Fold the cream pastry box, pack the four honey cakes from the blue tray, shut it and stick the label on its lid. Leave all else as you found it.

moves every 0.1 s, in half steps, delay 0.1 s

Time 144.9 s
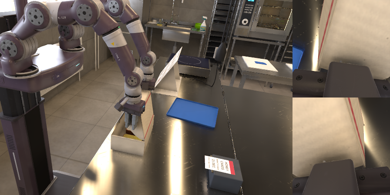C527 R497639444501600504593500462020e455526445 L510639500499600496400499505019e471526518

R448530509500490500500 L450532515500510500500
R446538505501484502500 L448540515501516502500
R449542506501484502500 L451544517501516502500
R467530504499490503500 L470530511501510502500
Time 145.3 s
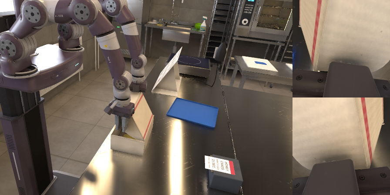C527 R487645446502600504595499469020e454526445 L500645503500600496401501512019e470527518

R487514501 L489512504
L498502501
hold
R497496497504500500500 L496500501
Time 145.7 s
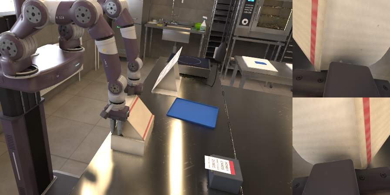C527 R483649446501600503596500474020e454528446 L496649505500600496401501517020e470528518

R491478486517500494500 L491508504
R486458475530500482540 L482518504
R489428476524496478540 L477524507501500502500
R495402487506490481540 L479524506
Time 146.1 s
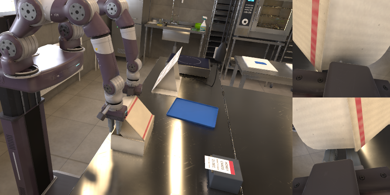C527 R482645443507599514596497473037e449525440 L495650505500600496401500517020e470529518

R504392509491492486528 L484520504
R513396529481498488500 L493514503
R518432559480500493500
R521474590483502500500
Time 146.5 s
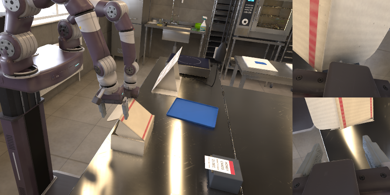C527 R482624444519598511596484478088e436508443 L492654506499600496401500517019e470532517

R525502606482502504500 L499504503
R523512607484502504500
R515536580490502502500
R506564543
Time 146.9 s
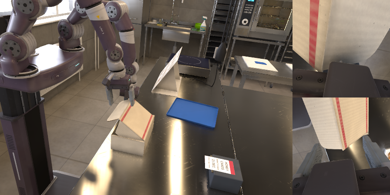C527 R487622464517598499596483478088e440507459 L492654506499600496401500517019e470532517

R502570516500500500500
R501558504
R510546498501500504500
R519542495503500507494
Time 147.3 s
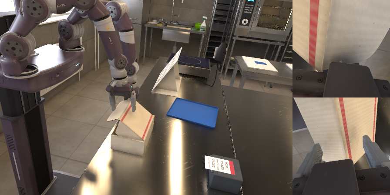C527 R488634470516599496596483478088e447517464 L492654506499600496402500517019e470532517

R528534494501500504500
R528524494499500496486
R523516493498500488500
R516512496497500486497
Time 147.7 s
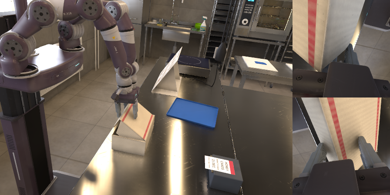C527 R493642469513599497597487478071e453524464 L492654506500600496401500517019e470532517

R508506499498500490500
hold
hold
R499516503501498502500 L496506501491498504500
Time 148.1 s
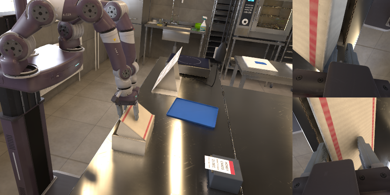C527 R495644468519598496596480478066e452526464 L492654506499600496401500517020e470532517

R493530503500496506514 L494506502479496506500
R484532504503498514500 L495508504471498509500
R476528505505500519520 L496506501471500507500
R474526505505500524500 L496506501481500505500
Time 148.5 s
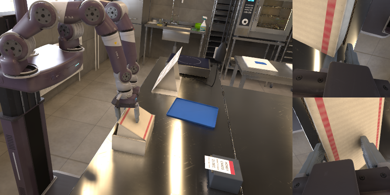C527 R494648468515599497597485479080e455529464 L492654506497598483401499516020e470534524

R478524504505500524500
R484524502504500518500
R487526501
R490518502
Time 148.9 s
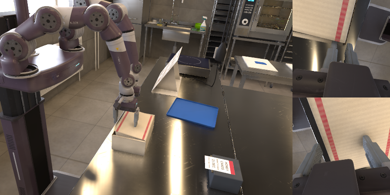C527 R491653469501600500598499479089e459534463 L492655506495596474401499516020e469535528

R492508501
hold
hold
R490468495 L499474515506492500480
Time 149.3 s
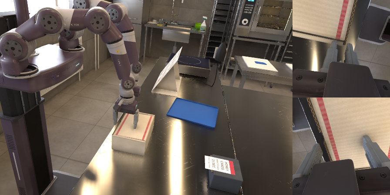C527 R491655469501600500598499479089e459535463 L492655506495596474401499516020e469535528

R483436483 L501446530511478502500
R471428451 L503438535514448503500
R454442417 L498448535515420507500
R445452401 L496452534516406509500
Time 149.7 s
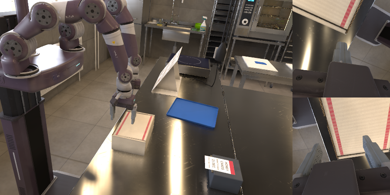C527 R487644463501600500598499479088e455526460 L493645512499598480401497489000e467526529

R444456397499502503500 L496454534514402510500
R444456397 L496456536514400510500
R445456399499502503500 L497458537516400509500
R450462414 L493458537516404509500
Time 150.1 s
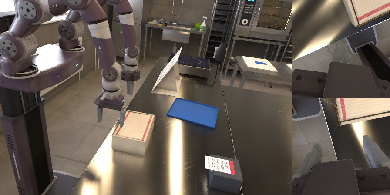C527 R475634441500600501598500478088e448515445 L492636519503600491432495426000e466515530

R460470434 L492460535514412508500
R475482462498500501500 L496474523508444505500
L500490511505478502500
hold
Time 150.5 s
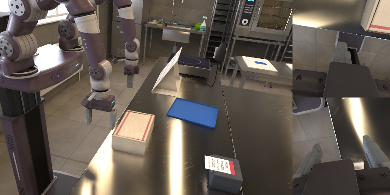C527 R469629429500600501597500478088e441509436 L491629525500600499477499403000e464508531

hold
L498498501
hold
R496498500 L494496500
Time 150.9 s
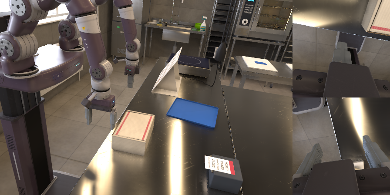C527 R469630429500600500598500478088e441509436 L492630525500600500477500403000e464508531

R494496500 L494496500
hold
R497498499 L496498501
hold
hold
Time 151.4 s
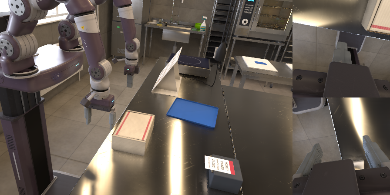C527 R468629429500600500598500478088e440508436 L491629525500600500477500403000e464508531

B502500500
B511500499
B525501498
B537501497
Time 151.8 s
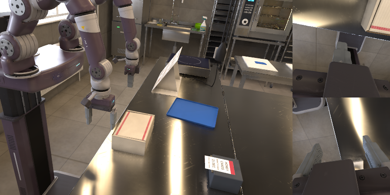C527 R469629429500600500597500478088e442509436 L492629525500600500477500403000e466508531

L512504498 B542501497
B538501497
B528501498
B513501499
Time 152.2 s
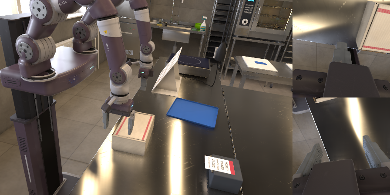C527 R488630424499600500597501477088e457509432 L512630520499600500476500403000e481508527

hold
hold
hold
hold
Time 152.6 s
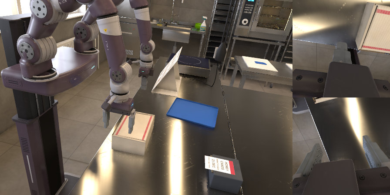C527 R486628424501600500597499477088e460508432 L510628520501600500476500403000e484507526

hold
hold
hold
hold
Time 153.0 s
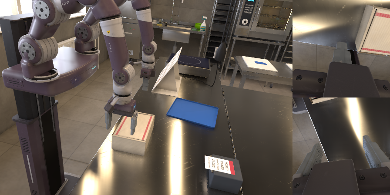C527 R489630424500600500597500477088e460509432 L513629520500600500476500403000e485508526

hold
hold
R508502499499500498500
R540508491498500488500
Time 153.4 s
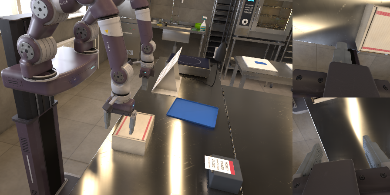C527 R488629424500600500597500477088e460508432 L512629520500600500476500403000e485508526

R595518479492500473500
R650524467487500456500
R695524461486500441500
R718514460485498431500
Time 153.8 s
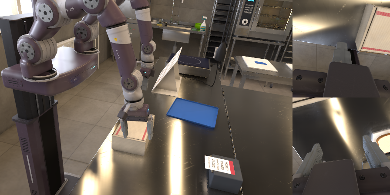C527 R512634419523597494595477477088e465515431 L512629520500600500476500403000e485508526

R713498464483498427500
R683484474485500431500
R637478483488500440500
R586478491490500457500
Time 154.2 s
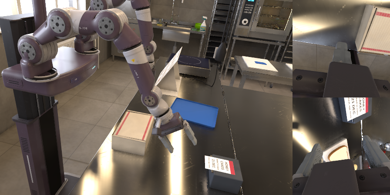C527 R554634411564575484573434483088e476532430 L512629520500600500476500403000e485508526

R540486498495500476500
R511492500
R500496500
hold
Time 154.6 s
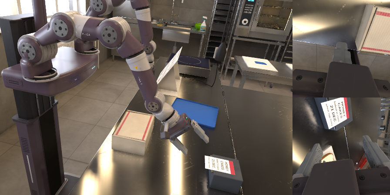C527 R562631410574565482563424485088e479538430 L512629520500600500476500403000e484508526

hold
hold
R504526522496498484460
R514558542492496469460
R528582545491496459469
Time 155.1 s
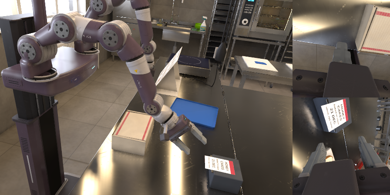C527 R563636413579559482557419487056e479541431 L512629520500600500476500403000e485508526

R542584538491496452500
R544568520491498460500
R543544501495500474500
R543524490
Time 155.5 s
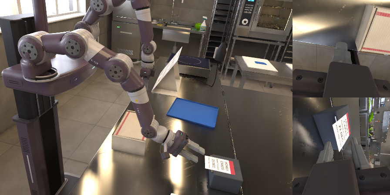C527 R573651419592534480533406493040e483570435 L512629520500600500476500403000e485508526

R539514490499500496460
R524502495499500498500
R506494498
R500492500
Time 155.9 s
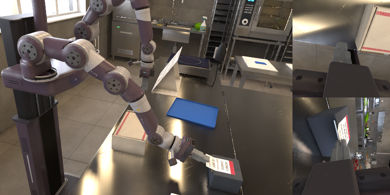C527 R579653417593530480530405494000e482582435 L512629520500600500476500403000e484508526

R500492500
hold
hold
R502472499 L505498496499500498500
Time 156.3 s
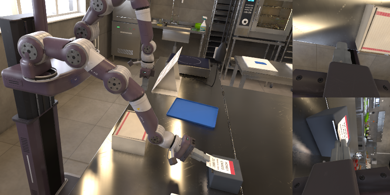C527 R579653417593531480530405494000e482581435 L512629520500600500476500403000e485508526

R502446499 L512496491
R496434501 L518496487499500496500
R484426504 L522496485
R464418518 L528496483499500496500
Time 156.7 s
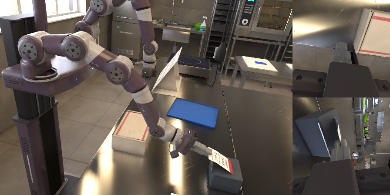C527 R579642417593530480530405494000e483572435 L515629518502600500476500403000e485508525

R444420534 L531496480498500494500
R430446558 L533496479498500494500
R423476578 L535494478498498494500
R418492589 L535496478498498494500
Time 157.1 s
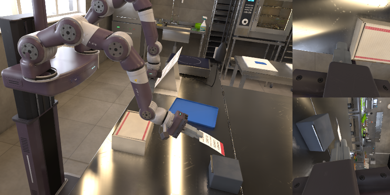C527 R567629426593530480530405494000e481551439 L522628513505600499476500403000e486510524

R417496591 L533496479497500493500
R416496589500502500500 L533496479
R416496589 L535494478498500494500
R416496589 L533494479498500494500
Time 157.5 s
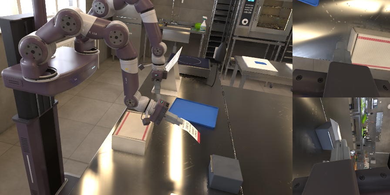C527 R550628446593531479530405494000e478545453 L530628509508600497477499403000e488512522

R414498590 L529496480498500494500
R414498588 L525496482498500494500
R417496585 L521496483
R430494574 L517496487500500496500
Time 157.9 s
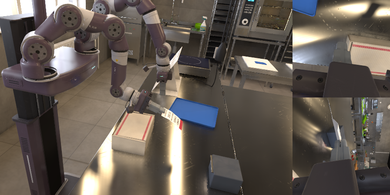C527 R532628465593531479530405493000e471542471 L536627505511599496477499403000e489514520

R445498557 L512496491
R467498532 L504498494499500498500
R487498511500502500500
hold
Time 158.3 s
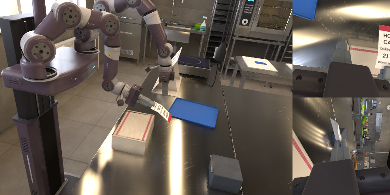C527 R523627475593531479530405494000e464541483 L539627503513599496477499403000e490515519

hold
hold
hold
B496499500
